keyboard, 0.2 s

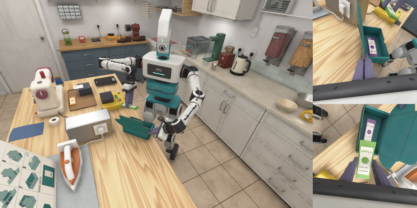R -170 698 920, -9 97 -22, -32 -24 -92, 47. L -9 764 728, -57 68 46, 33 -33 88, 2. Base. Camera 874, 2 59 80, 100 -4 0

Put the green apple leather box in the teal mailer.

R> d42 f23 s25 i1 e2 l1 x10 L> x2
